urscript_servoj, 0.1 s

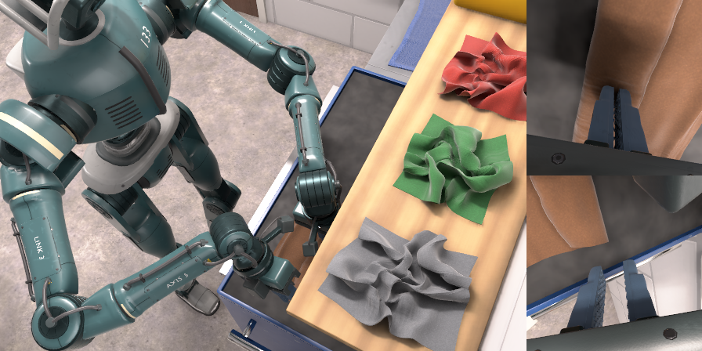R joints 71 44 -73 105 54 -82 -31, 547 -188 477, 47 -1 -88, 88 0 47, 19. L joints 70 0 -71 61 57 -92 -34, 549 -29 417, 12 0 -99, -99 0 -12, 4. Torso joints 498. Base. Camera 736 -403 1417, -34 39 -86, 86 49 -12
servoj([1.2421, 0.7640, -1.2785, 1.8280, 0.9387, -1.4376, -0.5494]) # right
rq_move(210) # right
servoj([1.2194, 0.0002, -1.2374, 1.0710, 0.9983, -1.6070, -0.5919]) # left
rq_move(246) # left
set_torso([0.498])
set_base([0.000, 0.000, 0.0000])

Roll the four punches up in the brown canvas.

servoj([1.2156, -0.0019, -1.2310, 1.0627, 1.0144, -1.6210, -0.5998]) # left
rq_move(239) # left
set_base([0.000, 0.000, -0.0001])
